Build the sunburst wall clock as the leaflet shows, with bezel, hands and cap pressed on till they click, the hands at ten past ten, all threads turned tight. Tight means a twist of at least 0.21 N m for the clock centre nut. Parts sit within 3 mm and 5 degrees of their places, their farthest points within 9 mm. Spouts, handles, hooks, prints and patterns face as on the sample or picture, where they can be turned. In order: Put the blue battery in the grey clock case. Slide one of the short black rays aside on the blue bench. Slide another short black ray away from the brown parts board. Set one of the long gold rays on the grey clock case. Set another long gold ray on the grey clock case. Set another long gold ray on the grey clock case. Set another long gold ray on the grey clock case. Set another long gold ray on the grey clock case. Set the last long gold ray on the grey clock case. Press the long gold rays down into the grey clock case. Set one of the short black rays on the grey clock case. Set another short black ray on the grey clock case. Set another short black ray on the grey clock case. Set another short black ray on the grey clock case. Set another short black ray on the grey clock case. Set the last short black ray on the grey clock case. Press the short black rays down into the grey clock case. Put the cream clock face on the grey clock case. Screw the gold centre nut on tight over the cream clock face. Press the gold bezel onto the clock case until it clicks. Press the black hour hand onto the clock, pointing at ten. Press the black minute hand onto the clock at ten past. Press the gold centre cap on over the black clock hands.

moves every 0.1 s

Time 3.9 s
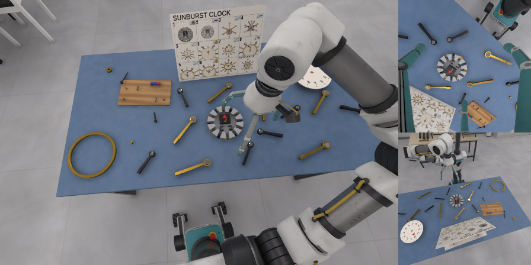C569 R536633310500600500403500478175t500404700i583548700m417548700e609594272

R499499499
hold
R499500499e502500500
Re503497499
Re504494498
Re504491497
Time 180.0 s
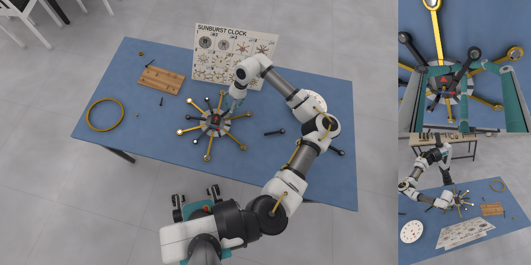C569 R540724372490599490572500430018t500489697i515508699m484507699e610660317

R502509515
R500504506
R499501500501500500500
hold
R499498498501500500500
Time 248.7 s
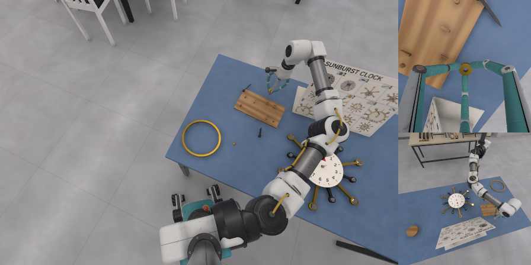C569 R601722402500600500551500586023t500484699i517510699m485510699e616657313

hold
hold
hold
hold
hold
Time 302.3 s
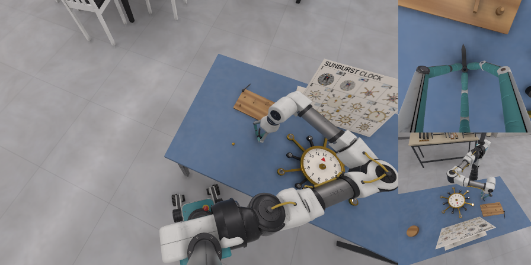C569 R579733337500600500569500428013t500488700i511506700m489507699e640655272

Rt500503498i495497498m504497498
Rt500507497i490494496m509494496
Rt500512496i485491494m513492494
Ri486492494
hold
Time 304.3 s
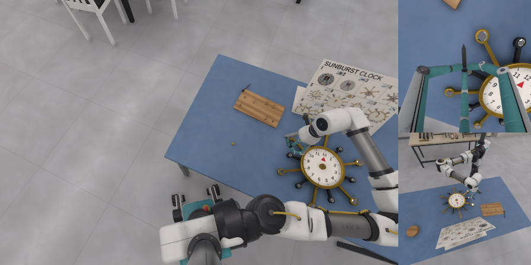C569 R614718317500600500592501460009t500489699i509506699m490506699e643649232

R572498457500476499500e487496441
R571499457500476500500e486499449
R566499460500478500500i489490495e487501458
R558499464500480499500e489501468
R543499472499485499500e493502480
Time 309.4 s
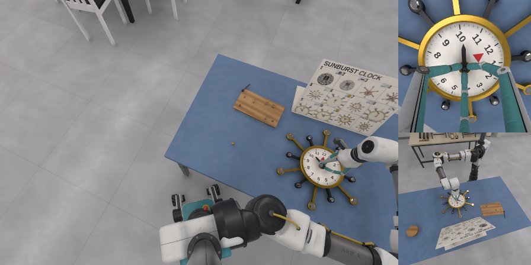C569 R651725296500600500600500498012t500487700i511506699m489506699e636649207

R499498500t500498499i502501499m498501499
R499496500t500497500i503501500m498501500
R498495499t500496500i504502500m496502500
R498494498
R498494498t500498500i502502500
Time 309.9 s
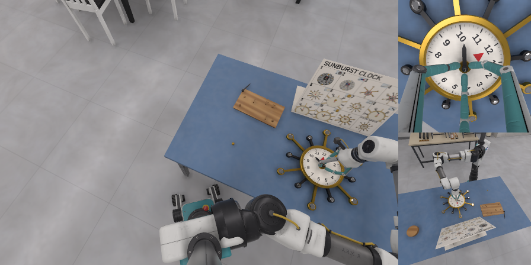C569 R650724296500600500600500498021t500483699i515508699m485508699e636649207

R499494499t500499500m499501500e501503503
R499495500
hold
hold
hold
R499498499t500503500i498499500m502499500
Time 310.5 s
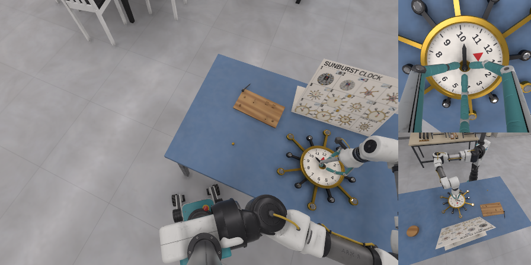C569 R650723296500600500600500498023t500482699i515509699m484509699e636649207

Rt500505500i494496500m507496500
Ri497498500m504498500
R499499499t500505500i496498500m504498500
R499500499t500505500i496498500m503498500
R499501499t500502499i497498499m503498499
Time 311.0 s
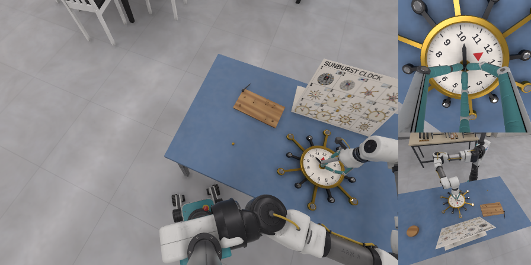C569 R650723296500600500600500498008t500490699i509505699m491505699e636649207

Rt500504498i494496498m506496498
R499501500t500501500i500499500m501500500
Rt500504500i496497499m504498499
Rt500503500
hold
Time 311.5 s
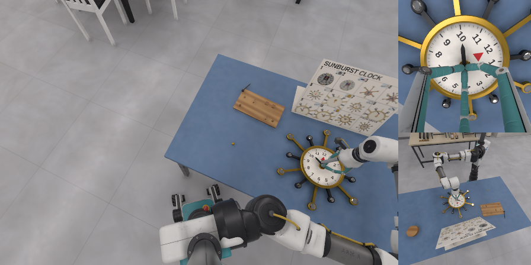C569 R651723296500600500600500498003t500493699i507504699m493504698e636649207

hold
R499500499500504500500
R499500499500507500500
R499500499500507500500
hold
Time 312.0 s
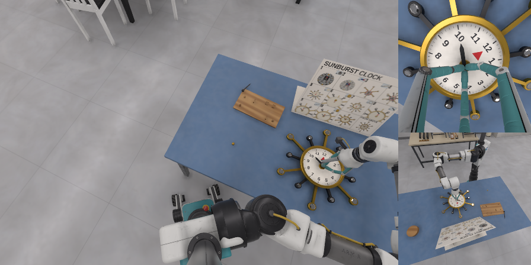C569 R651723296500600500600500492002t500493698i508503699m493504698e636649207

hold
hold
R499500500500504500500
R499500500500507500500
R499500500500507500500
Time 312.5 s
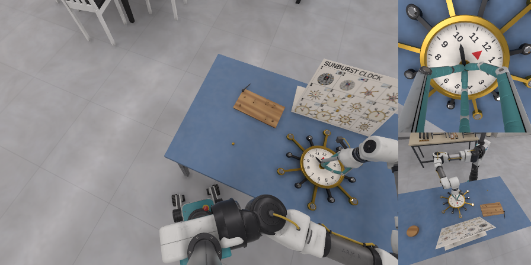C569 R651723296500600500599500487002t500493699i508503699m493504698e636649207

hold
hold
hold
R499502499
R498503499
R498505499
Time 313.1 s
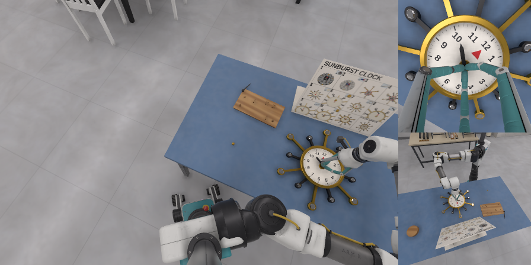C569 R651723296500600500599500485002t500493698i508503699m493504698e636649207

R499506500
R499507500
hold
hold
R499499499i496498499e501504503
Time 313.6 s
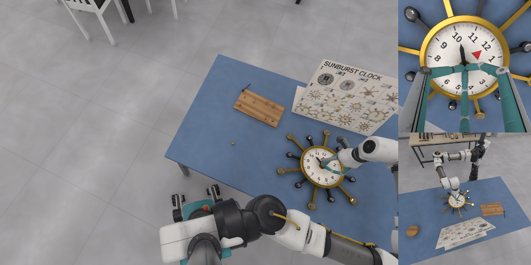C569 R651723296501600501599500485002t500494698i508504698m493505698e636649207

R499493500t500497500i499500500m500499500e501503503
R497485502499501501500t500491501i505503501m494503501e502501505
R493478507500502500500t500487501i509506501m489506501
R485481517500505500500t500489501i510506501
R476488529500508500500
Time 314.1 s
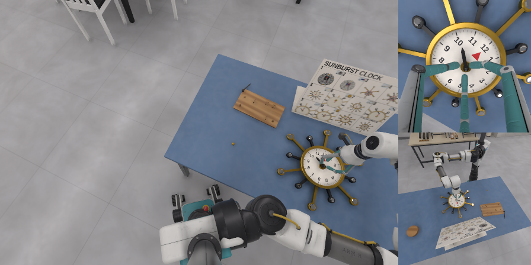C569 R648718299500600500598500481026t500480699i517510700m483510699e636648209

R466495543500512500500e515502543
R458498553500515500500e516503554
R453499560500517500500e516506562
R450499562500518500500e512504570
R449499563500518500500e509507572
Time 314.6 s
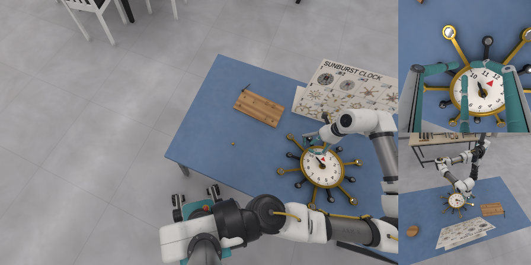C569 R633718319500600500593500463028t500479699i518510700m482510699e642649230

R449499563500518500500
R450498563501518500500
R450499563501518500500
R450499563501518500500
R449499563501518500500
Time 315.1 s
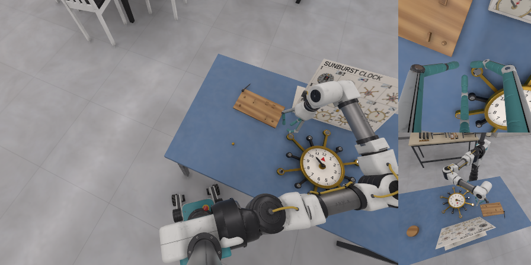C569 R610718348500600499578500438028t500479699i518510700m482510699e642652262

R449498563501519500500
R450498562501519499500
R450498562500518499500
R450499563500518499500e463507569
R450499563501518500500
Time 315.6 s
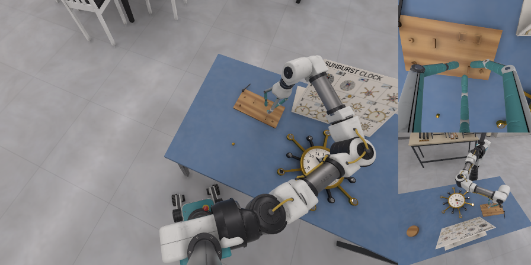C569 R590718374500600499559499420028t500479699i518510700m482510699e630657293

R450498563501518500500
R450498562501518500500
R450500561501518500500
R454506557501517499500
R460512549502514499500
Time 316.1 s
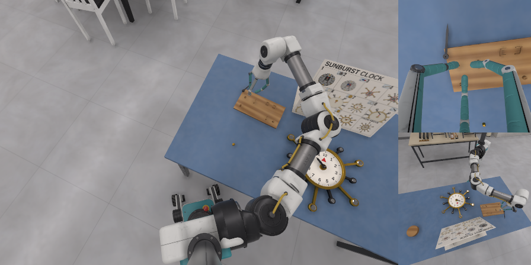C569 R570718399500600499537499407028t500479699i518510700m482510699e609657317

R470515536502511499500
R480515524501507500500
R490510512501504500500
hold
hold
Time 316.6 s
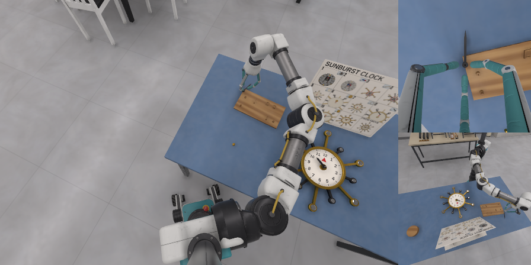C569 R564723408500600499529500404028t500479699i518510700m482510699e598659325

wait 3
R499498498
hold
hold
R499505497
R499511497500501500500
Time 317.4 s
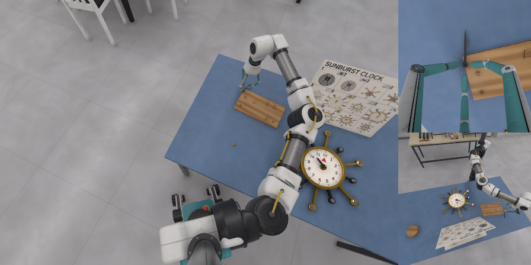C569 R564724408500600500529500404028t500479699i518510700m482510699e598659325

R499516496
R500516498
R500513498
R500509498
hold
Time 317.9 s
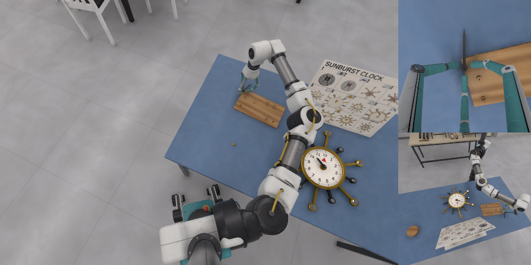C569 R564730407500600500528500404028t500479699i518510700m482510699e599662325

hold
hold
Rt500503500i498499500m502499500
Rt500505500i496498500m504498500
Rt500505500
Rt500505500i495497500m504498500
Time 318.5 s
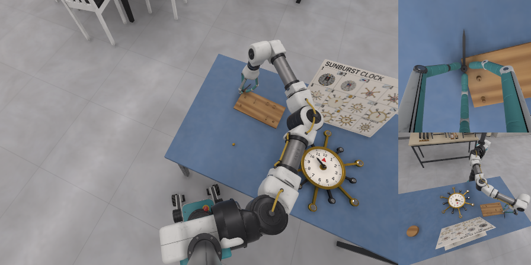C569 R564731407500600500528500404021t500484699i515509700m486509699e599662325

Rt500505500i496497500m504497500
Rt500505500i495497500m504497500
Rt500505500i495497500m504497500
Rt500501500i495497500m501500500
R499499499t500503499i495497498m505497498
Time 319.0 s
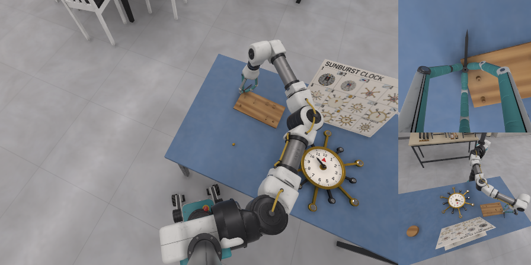C569 R564730407500600500528500404012t500489700i511506700m489506700e599662325

Rt500508496i490494495m511494495
Rt500512495i486492493m515492493
Rm514492494
Rt500509497i486491494
Rm513493495
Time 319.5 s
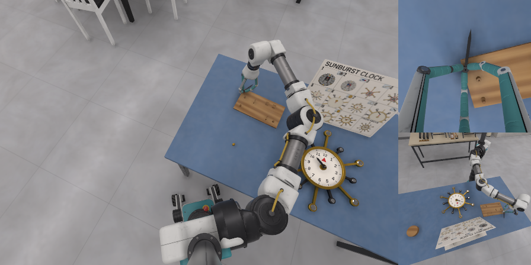C569 R564731407500600500528500404009t500491698i510507699m490505699e598662325

Rm514494495
hold
hold
R499492499
R500485498
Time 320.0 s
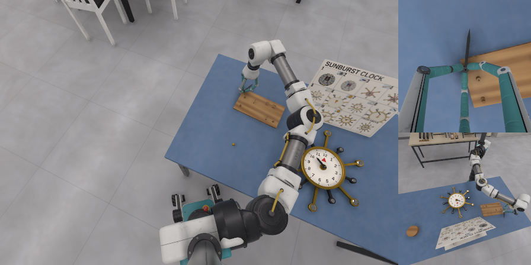C569 R564730407500600500528500404009t500491698i511506699m490505699e599662324

R502472495500501500500
R506463488500502500500
R515460477500504500500
R524465466500506500500
R535477453500508500500
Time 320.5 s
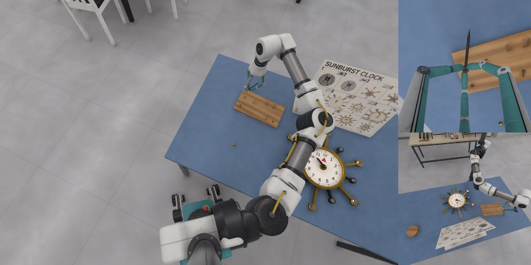C569 R568718402500600500525500403009t500491698i511506699m491505699e605657320

R542487444500510500500
R546494437500511500500
R547497435499511500500
R547498435499511500500
R547498435499511500500
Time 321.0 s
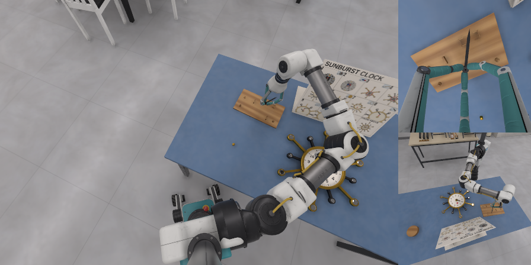C569 R588715375500600501508501400009t500491698i511506699m491505699e626657298

R547499435499511500500m514495495
R547498435499511500500
R546498436499511500500
R547498436499511500500
R547499435499511500500
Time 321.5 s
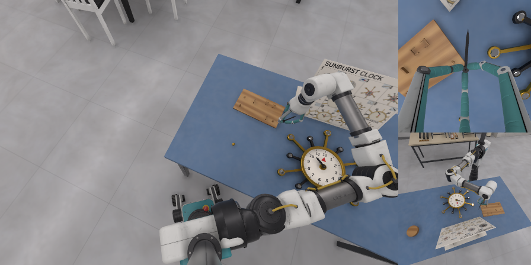C569 R606715352500600501494501400009t500491698i511506699m491506699e640653269

R547499435499511500500e513489424
R547498435499511500500e508492424
R547498436500511500500
R547499436500512500500
R547499435499512500500e493493429
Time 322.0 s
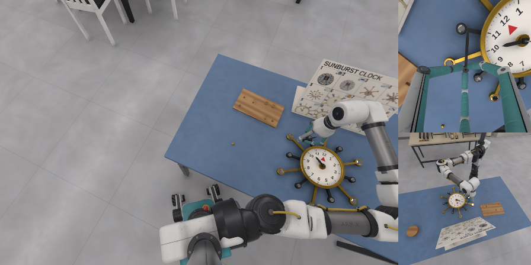C569 R628715323500600501476501403009t500491698i511506699m491506699e643649238

R546498436499511500500e489495433
R546499437499511500500e486497437
R543500442500510500500e485499445
R537502449500509500500
R528505461500506500500
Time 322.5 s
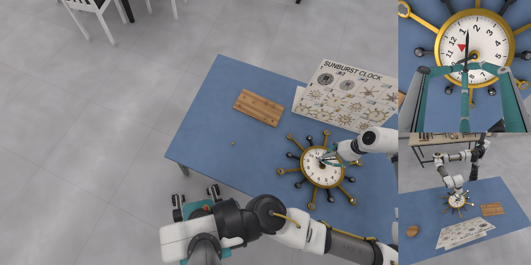C569 R646716300500600500462500408009t500491698i511506699m491506699e638648212

R518508474499504500500
R509507486t500508497i484492493m513493495
hold
R501500498500501499500
hold
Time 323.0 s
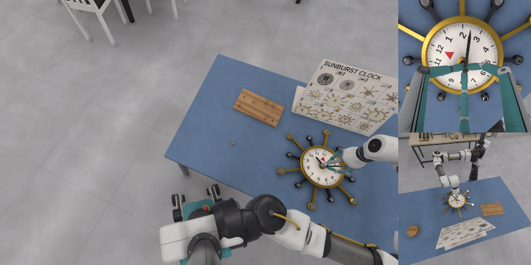C569 R650718295500600500459500409009t500490698i510507699m490505699e635648206

hold
hold
Ri486491494m514495495
hold
R498499501
hold
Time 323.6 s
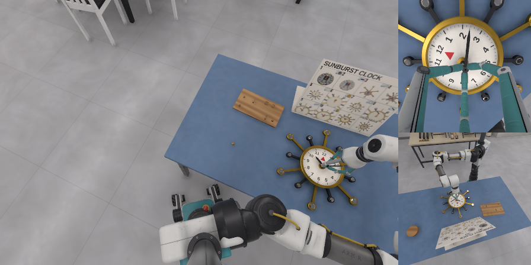C569 R650718295500600500459500409009t500490698i510506699m490505699e635647206

hold
hold
hold
R500499501500497500500
R501499502500495500500
R501499503500493500500
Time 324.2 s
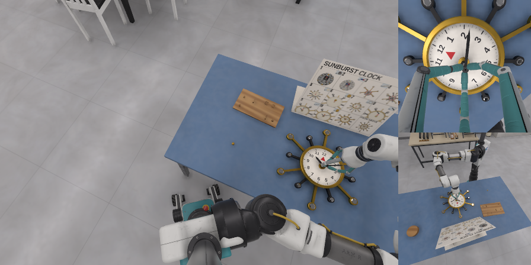C569 R650718296500600500461500408009t500490698i510506699m490505699e636647207

R501499503500492500500
hold
hold
hold
hold
R499500499
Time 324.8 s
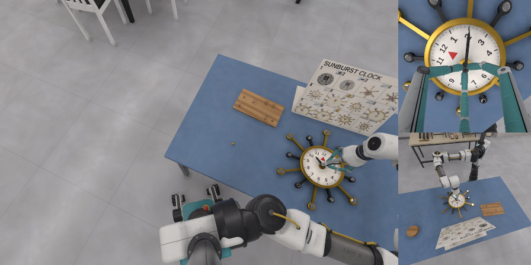C569 R651719297500600500468500405009t500490698i510506699m490505699e636647208

R500502499
hold
R499502499
R499501500
R499501500
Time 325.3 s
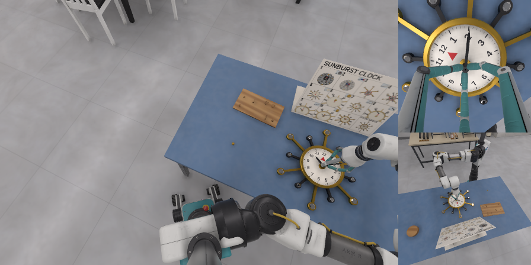C569 R651720296500600500468500405009t500490698i510506699m490505699e636647208

R499501500
R499502499t500508498m515496495
hold
hold
hold
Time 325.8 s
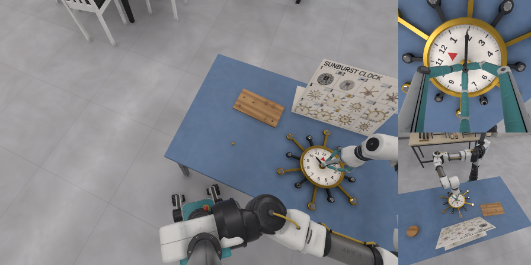C569 R651720297500600500468500405009t500490699i511505699m491506699e636648208

R499499499m513495495
Re501505502
hold
R498499499
R499499498
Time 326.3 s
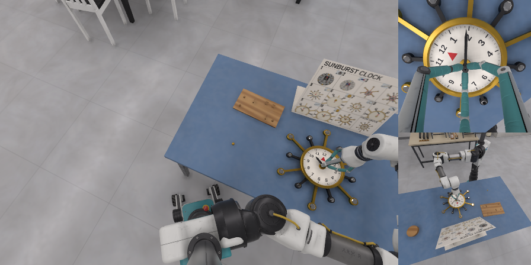C569 R651720296500600500468500405009t500490699i511505699m491506699e636648208

Ri484493494m512494496
R500499499
R500499500
hold
R500500501i485491494m514495495
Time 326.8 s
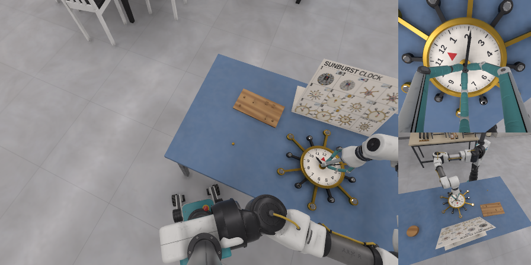C569 R651720296500600500468500405009t500490699i510507699m490505699e636648208

R499500501
R498500501
R498499500
R498499499
R498499498
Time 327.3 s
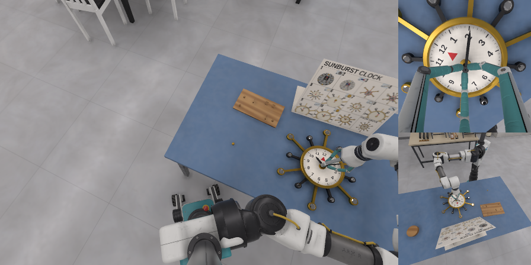C569 R651720297500600500468500405009t500491699i510507699m490506699e636648208

R499499497
R500499498
R501499499
R500500500
hold
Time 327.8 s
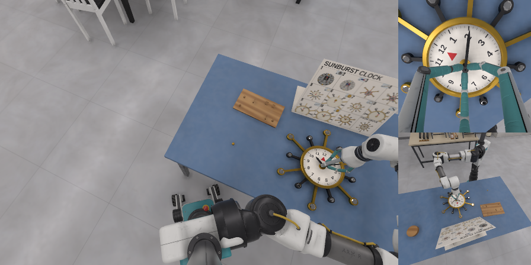C569 R651720296500600500468500405009t500490699i510506699m490506699e636648208

R499500500
hold
hold
R499502500500499500500
R499505500
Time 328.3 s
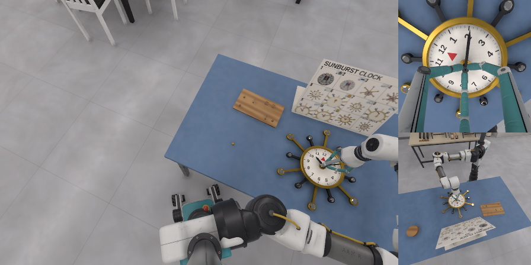C569 R651721296500600500468500405009t500490699i510506699m490506699e636648208

R499506500
R499505500500499500500
R499503500i486490494m515494494
hold
hold
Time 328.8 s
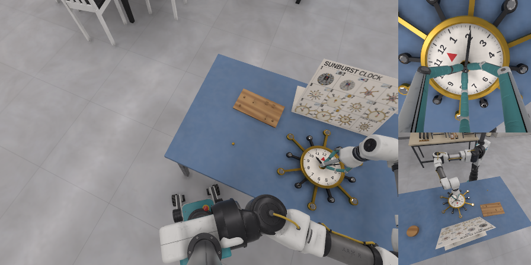C569 R651723297500600500469500405009t500490699i510506699m490506699e636648208

R499501499t500506498i489493496m511496496
Rt500502499i496498499m504499499
Rt500499500i501500500m499500500
R499500500t500499500i501501500m499501500
R499498500t500498500i502501500m498501500
R499496499t500498500i502501500m498501500
R499494498t500494500i504502500m496503500
R499494497t500494500
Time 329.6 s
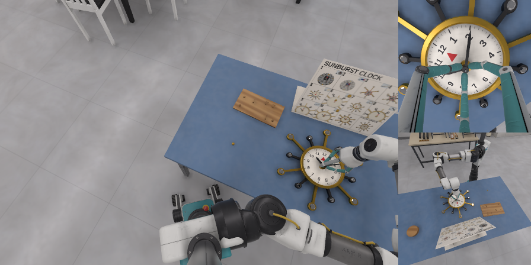C569 R651722296500600500469500405017t500486699i514508699m487507699e636648208

R498493498i502501500
R498493498
hold
hold
hold
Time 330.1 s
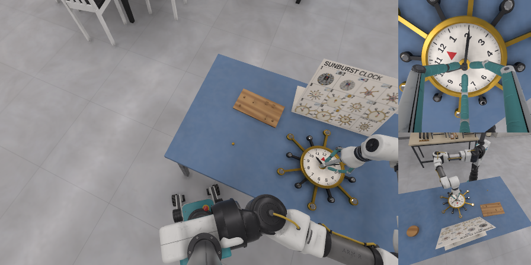C569 R650721296500600500469500405024t500482699i516510699m484509699e636648207

hold
R500498500t500504500i496497500m504497500
Rt500509500i492495500
Rt500504500i496497500
Rt500504500i496498500m504498500
R499500499t500502500i498499500m504498500
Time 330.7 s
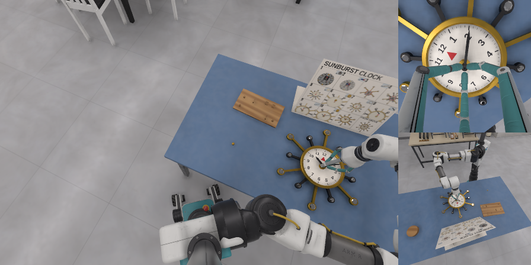C569 R651720296500600500469500405010t500489699i510506699m490506699e636648208

Ri496498499m503498499
R499501499t500504499i494496498m505497498
Rt500501500i499499500m502499500
R499500500t500503499i496498499m505497499
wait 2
R499502500
R499504500
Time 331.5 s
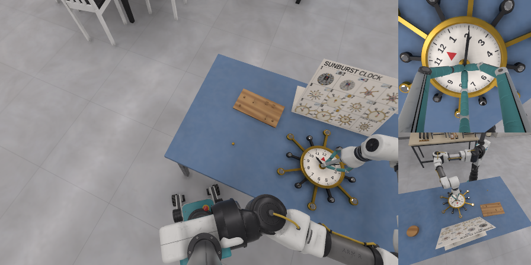C569 R651721296500600500469500405002t500493698i507503699m493504699e636648208

R499506500e501506501
R499507500
hold
hold
hold
